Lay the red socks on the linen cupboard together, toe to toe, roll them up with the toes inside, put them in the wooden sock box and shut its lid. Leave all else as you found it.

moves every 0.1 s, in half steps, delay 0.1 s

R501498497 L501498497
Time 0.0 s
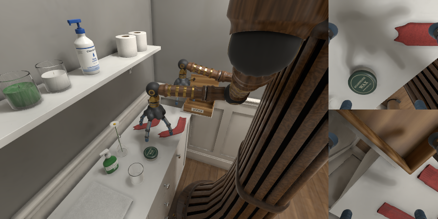C535 R537673540500600500457500410195t500390679i609500679m500609679r391500679e632615500 L485673440500600500543500590196t500610679i610500679m500390679r390500679e586595413

B497504500
B490513500
B482525500
B474536500
B469543500
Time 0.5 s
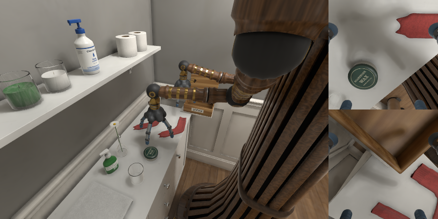C535 R539673528500600499457499410195t500390679i609500679m500609679r391500679e635615488 L488673429500600499543501590196t500610679i610500679m500390679r390500679e588595401

B467545500
B469543500
B475535501
B483524501
B492512500
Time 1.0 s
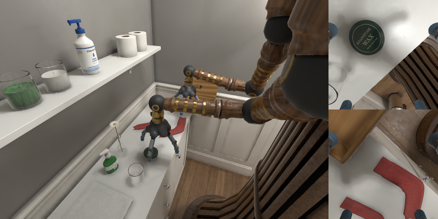C535 R543672503500600500457500410195t500390679i609500679m500609679r391500679e638615466 L492672403500600500543500590196t500610679i610500679m500390679r390500679e592595379

hold
hold
hold
hold
hold
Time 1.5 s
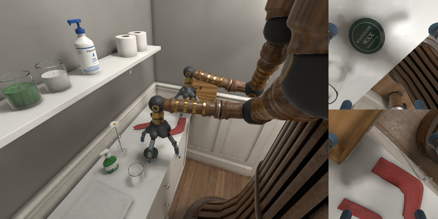C535 R543673503500600499457500410195t500390679i609500679m500609679r391500679e639615463 L492673403500600499543500590196t500610679i610500679m500390679r390500679e592595375

hold
hold
hold
hold
hold
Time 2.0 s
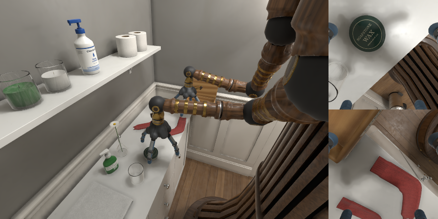C535 R543673502500600500457500410195t500390679i609500679m500609679r391500679e639615462 L492673402500600500543500590196t500610679i610500679m500390679r390500679e592595375

Ri504500499r496500499
Ri514500494r486500494
Ri521500489r479500489
Ri524500486r476500486
Ri518500488r482500488
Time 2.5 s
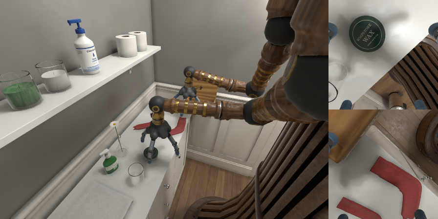C535 R543673502500600500457500410195t500390679i625500672m500609679r375500672e639615462 L492672402500600500543500590196t500610679i610500679m500390679r390500679e593595375

Ri513500491r487500491
Ri508500494r492500494
hold
Rt500501500i506500496m500499500r494500496
R480500491500508500500t500507500m500494500e486492518 L511494479
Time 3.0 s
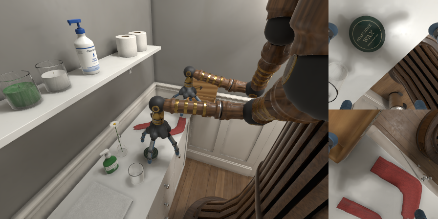C535 R543673502500600500457500410195t500390679i642500660m500609679r358500660e639615462 L492672402500600500543500590196t500610679i610500679m500390679r390500679e592595375

R450502484500518500500t500512500m500488500e463490532 L526490455
R425502478500524500500t500511500m500489500e439502524 L535486438
R417502476501526502500t500509500m500489500 L540484432e547476497
R416502475503528501500t500506500m500489500 L540484428e549446522
R417502476503528501500t500505500m500489500 L542486427e543434532
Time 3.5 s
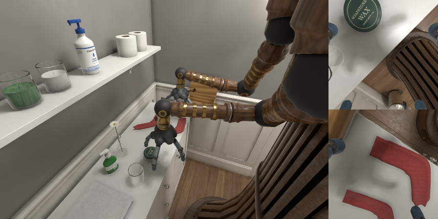C535 R527674498500600499440500420170t500405679i646500657m500595679r354500657e627615467 L500669389500600501543500590196t500610679i610500679m500390679r390500679e601594372

R417504476501528502500t500505500m500489500 L536486426e531434535
R415504477501528502500t500507500m500489500 L530486423e517434539
R414502476503528501500t500508500m500489500 L520490419e500438542
R414502476504528502500t500508500m500489500 L511492415e485444544
R415502477502528503500t500508500m500489500 L502494416e468456543
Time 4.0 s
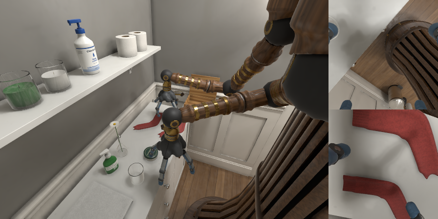C535 R503675492502600500421501439143t500415679i646500657m500578679r354500657e605616468 L508666368500600501543499590196t500610679i610500679m500390679r390500679e609577380

R417502476502530503500t500508500m500489500 L498496417e466488526
R417502476502530503500t500508500m500488500 L492496415
R417502476501528502500t500508500m500488500 L489496415
R415502477501528502500t500508500m500488500 L492496415
R415502477502528503500t500510500m500487500 L490498416
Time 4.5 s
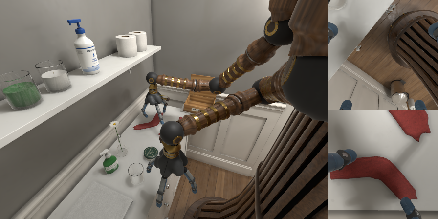C535 R480677486502600500407501463114t500427679i646500657m500561679r354500657e584612469 L506665346500600500543500590196t500610679i610500679m500390679r390500679e601576385

R415502477502528503500t500511500m500487500 L492498423e464542487
R416500479502528503500t500512500m500487500 L492498430e467542485
R422500480501526502500t500512500m500487500 L497498453
R429500481499524503500t500513500m500487500 L499498479
R452498487500516504500t500513499m500487499 L501500494
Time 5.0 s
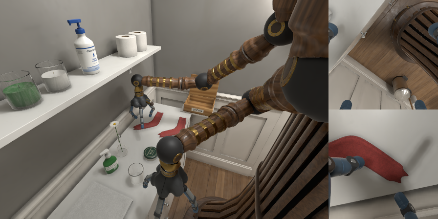C535 R457678480502600500401502489078t500445679i646500657m500542679r354500657e561604467 L504665329500600500543500590196t500610679i610500679m500390679r390500679e593586382

R483498496502506503500t500513499m500493499
Rt500513500m500494500
Rt500511500m500496500
Rt500511500
Rt500504498i499500501m500491497r501500501
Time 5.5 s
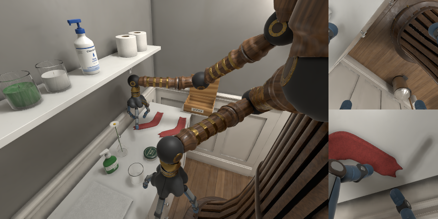C535 R453678479500600500400500494045t500466679i646500657m500531679r354500657e556602466 L504665329500600500543500590196t500610679i610500679m500390679r390500679e593586382

R500498496t500501500i499500500m500499500r501500500 L500500496
R501496494t500501500m500499500 L500500493
Rt500508498i498500502m500491496r502500502
Rt500501501i503500497m500502501r497500497
Rt500501500m500499499
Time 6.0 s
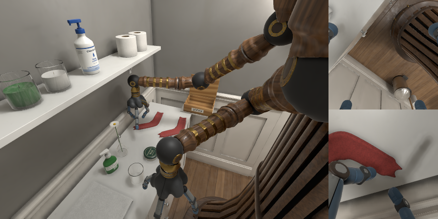C535 R453678479500600500400500494031t500472677i642500661m500523676r358500661e556602465 L504665329500600500543500590196t500610679i610500679m500390679r390500679e593586382

Rt500498502m500507503r495500496
R499504498i505500496m500504501
R496524498
R495546496r499500499e481492493
R494562494i501500499e478494488
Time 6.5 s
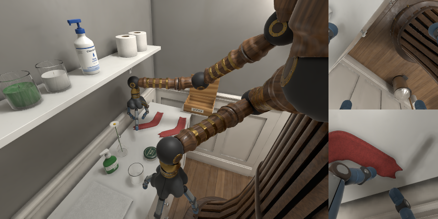C535 R452684479501600500400501494040t500470679i646500657m500529679r354500657e554601464 L504665329500600500543500590196t500610679i610500679m500390679r390500679e593586382

R493564497e476496484
R496552498
R499534498
R501526497
R502524496
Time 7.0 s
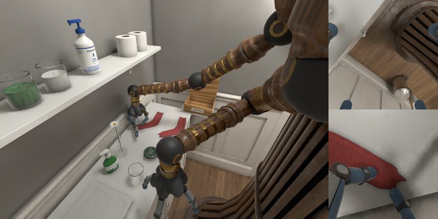C535 R451697479501600500400501494040t500470679i646500657m500530679r354500658e550601461 L504665329500600500543500590196t500610679i610500679m500390679r390500679e593586382

R502522496
R502520496
R501510497
hold
hold
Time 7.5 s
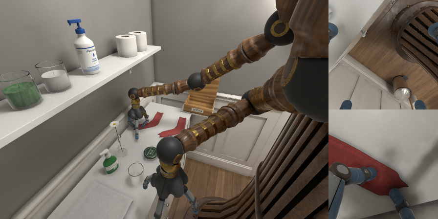C535 R450701479501600500400501494039t500471679i646500657m500529678r354500658e549601460 L504665329500600500543500590196t500610679i610500679m500390679r390500679e593586382

Rt500499500m500501501
Rt500502500m500499501
R502504496t500504500m500496500
R502506496
Rt500504501m500496501
Rt500503501m500497501
R503498498502500503500t500503501m500497501
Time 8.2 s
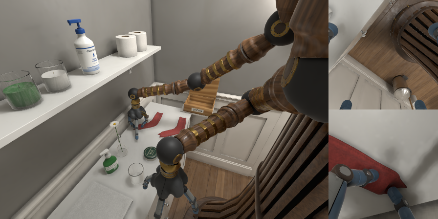C535 R450701479500600500400500494029t500476678i646500657m500525678r354500658e548600460 L504665329500600500543500590196t500610679i610500679m500390679r390500679e592586382

R505488497503500508500t500504501m500496501
R505472497503500508500t500504500m500495500
R505456497t500505500m500494500
R512442493503500505500t500506500m500494500
R518432491505500511500t500505500m500494500
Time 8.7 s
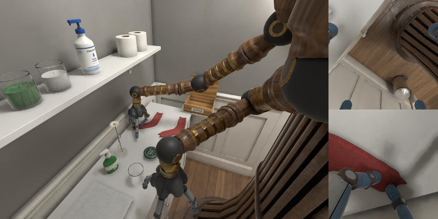C535 R451694478495600502400495494015t500483679i646500657m500518679r354500658e558605462 L504665329500600500543500590196t500610679i610500679m500390679r390500679e593586382

R527422486506500517500t500505500m500494500e571532508
R534416483509500518500t500505500m500494500e577534502
R542410481509500518500t500505500m500494499e575538491
R546408479507500519500t500505500m500494499e571538482
R547408478508500516500t500505498i498500501m500492496r501500501e560530479
